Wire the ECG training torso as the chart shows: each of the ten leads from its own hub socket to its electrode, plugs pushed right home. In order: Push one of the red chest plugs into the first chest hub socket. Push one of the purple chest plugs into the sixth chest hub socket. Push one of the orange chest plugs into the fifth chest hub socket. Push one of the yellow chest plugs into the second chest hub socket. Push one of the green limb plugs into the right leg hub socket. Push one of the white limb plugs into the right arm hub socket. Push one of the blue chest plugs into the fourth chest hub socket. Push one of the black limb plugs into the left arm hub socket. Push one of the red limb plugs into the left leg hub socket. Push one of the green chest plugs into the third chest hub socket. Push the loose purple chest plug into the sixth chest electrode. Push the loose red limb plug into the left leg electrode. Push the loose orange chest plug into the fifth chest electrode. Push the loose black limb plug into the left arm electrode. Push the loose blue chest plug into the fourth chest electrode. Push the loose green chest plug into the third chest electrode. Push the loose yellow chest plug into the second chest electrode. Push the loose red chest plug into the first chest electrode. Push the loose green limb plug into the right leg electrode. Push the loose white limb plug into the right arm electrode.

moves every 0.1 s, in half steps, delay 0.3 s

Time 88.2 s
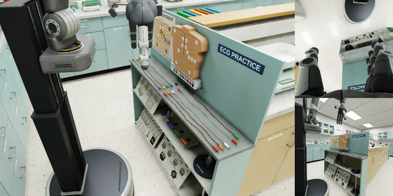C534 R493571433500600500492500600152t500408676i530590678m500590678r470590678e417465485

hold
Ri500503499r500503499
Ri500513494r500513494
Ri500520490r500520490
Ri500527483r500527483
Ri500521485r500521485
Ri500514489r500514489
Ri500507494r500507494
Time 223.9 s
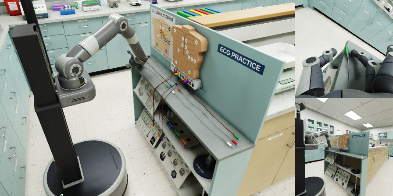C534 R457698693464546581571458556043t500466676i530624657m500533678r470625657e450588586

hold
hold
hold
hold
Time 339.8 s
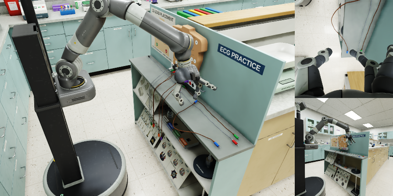C534 R546647473521598495589483542047t500455676i530624657m500525678r470625657e447548517

Rt500513500
Rt500506499m500497499
Rt500508497i500497503m500485495r500498502
Rt500505500i500501500m500501500r500500499
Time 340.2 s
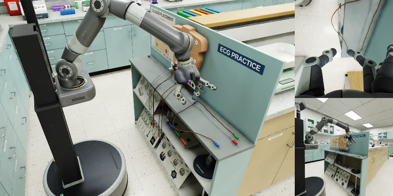C534 R546647473521598495589483542029t500469676i530624657m500521678r470625657e447548517

R501498502501502497500t500508498i500498502m500492497r500499501
R504496507502504495500t500498501i500499500m500507502r500500499
R509492513504506491500t500501501i500501499r500504496
R512488519507510487500i500505496m500507502r500504496
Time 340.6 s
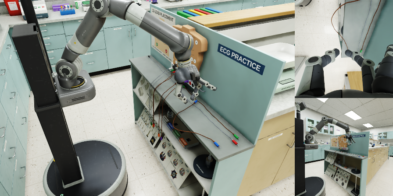C534 R547647473522597495589482541014t500477675i530622659m500514676r470622660e447548517

R515484524508514485500t500501501i500503497
R518478529510518481500i500503497
R519474533513522477500r500505496
R519470533517526476500
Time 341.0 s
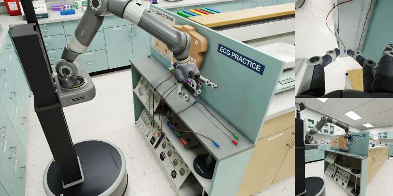C534 R550644478532595497590471532021t500477676i530623659m500521678r470621660e444545518

R519464533519530472500r500503497
R519460535521532471500
R513456534523536470500
R510452528524540469500
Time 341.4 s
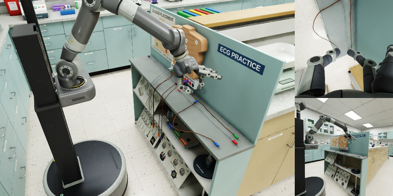C534 R554638485547588500588453511021t500477676i530624657m500521678r470625656e436541519

R504450525529542469500r500499501
R497450520531542468500
R489450513532544470500
R480452506533546472500
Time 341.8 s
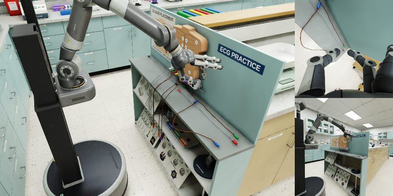C534 R557627491566575499572436475021t500477676i530625657m500521678r470625656e425536521

R473458501533546473500
R463464494532546474500
R456470489531546477500
R450476483532546479500
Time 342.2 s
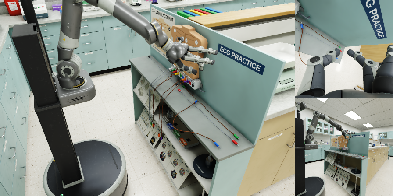C534 R552615492580558488537435433021t500477676i530625657m500521678r470624657e412531521

R448484482530544480500
R442492481526542482500
R440498480523538483500
R441500479522536486500
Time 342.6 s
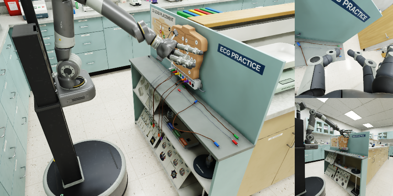C534 R542610489583550475504449414021t500477676i530625657m500521678r470624657e399529520

R445504481519532490500
R449506484516528492500
R454506486513524491500
R462506488510520493500
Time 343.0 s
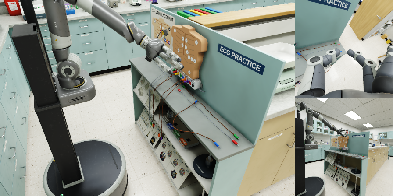C534 R529610484579547460475466409021t500477676i530625657m500521678r470624657e389528519

R471506493507516496500
R481504494505510497500
R489502497502506499500
R496502497
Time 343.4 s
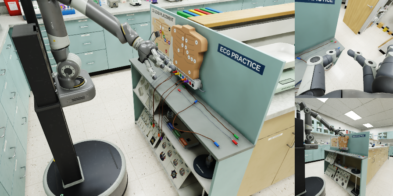C534 R520611481575546452459476412021t500477676i530625657m500521678r470624657e383529518

hold
hold
hold
R511516499502506499500
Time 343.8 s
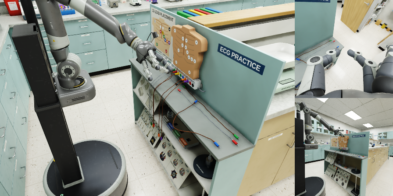C534 R518612481574546450456477413021t500477676i530625657m500521678r470624657e383529518

R525534496504512498500
R541556496504518498500
R548572493505524497500
R556580491507528496500
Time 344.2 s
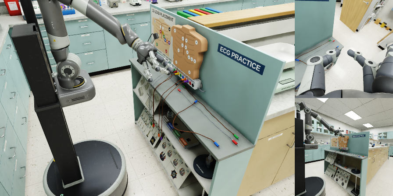C534 R521615480572546448452479415021t500477676i530625657m500521678r470624657e389528519

R560584489507530496500
R560586489504528495500
R559584487504526495500
R560582484504522495500
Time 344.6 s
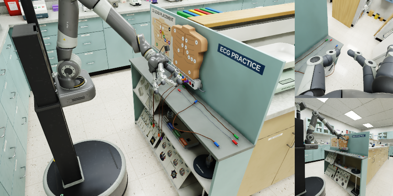C534 R532633478561548436435484426021t500477676i530625657m500521678r470624657e418533525

R561582484504518495500
R560582482503516496500
R560580480504516498500
R561580479505516497500
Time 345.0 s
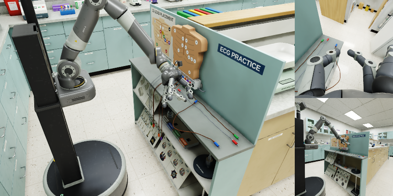C534 R546651474550548428422489438021t500477676i530625657m500521678r470624657e444546531

R562580481504514495500
R560576480503514496500
R554570483503514496500
R543556487503510496500
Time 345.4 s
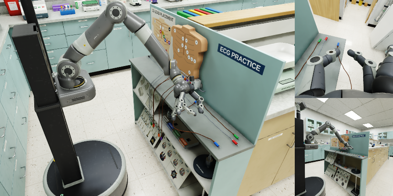C534 R559670470541550424414492449021t500477676i530625657m500521678r470624657e463564533

R531538490501506497500
R516516496
hold
R500498500
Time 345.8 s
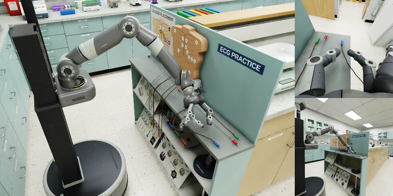C534 R569683466535550421410494457021t500477676i530625657m500521678r470624657e474580532

hold
hold
R507506483t500503499m500498499
R516514462t500507498i500496504m500490497r500496503
R527524440501498502500t500503499i500500501m500496499r500499500
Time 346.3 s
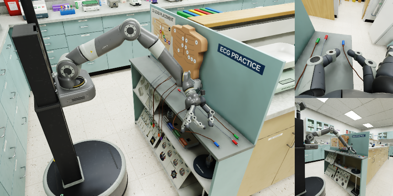C534 R569683466535550421410495457021t500477676i530625657m500521678r470624657e475580532

R533528429t500508498i500495504m500490497r500496503
R529530435t500498501i500501499m500504502r500503498
R522530452i500504497r500503498
R512530476i500503497
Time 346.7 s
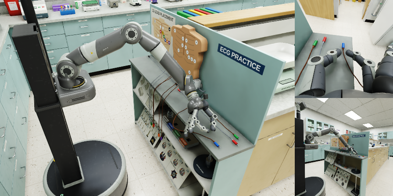C534 R574687457535550421410494456011t500481675i530623658m500515676r470622659e478588525

R502528490i500503497
R486516494499506498500i500502498r500502498
R471506493500512500500
R463500490500516500500
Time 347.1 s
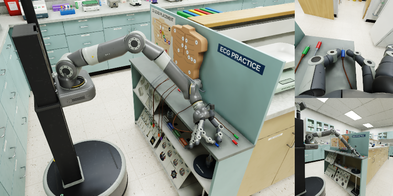C534 R578694448535550421410494456015t500480676i530622659m500518678r470623659e481595520

R461500486501518497500
R475502491504510491500
R488504495508504480500
R492504497510502472500
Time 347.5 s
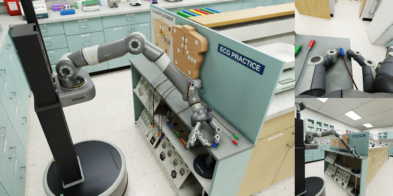C534 R571695446528550418407495465016t500479676i530625657m500519678r470623659e481594521

R493504499510500468500
R492504497512500467500e495490525
R492506497512500467500
R494504497511500469500
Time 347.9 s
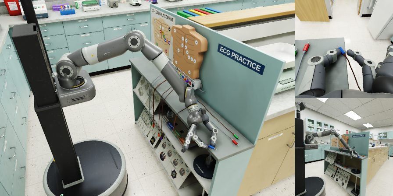C534 R569696444534550420406513468016t500479676i530625657m500519678r470623659e480591525

R495504498507500474500
R495502498503500485500
hold
hold
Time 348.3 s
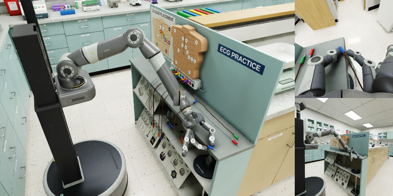C534 R567697444546547424412538470017t500479676i530625657m500519678r470623659e479591530

hold
hold
hold
R504498498500496500500
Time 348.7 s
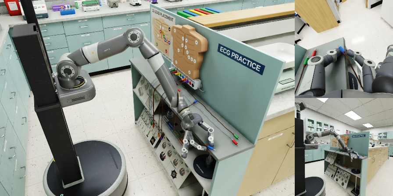C534 R567697444548545425414542471017t500479676i530625657m500519678r470623659e479591531

R504498495500492500500
R499500494500492500500
R497500495500492500500
R498500496500494500500
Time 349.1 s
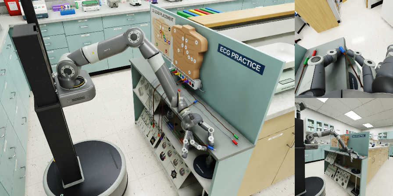C534 R567697444549545426415542469017t500479676i530625657m500519678r470623659e479591530

hold
hold
hold
hold
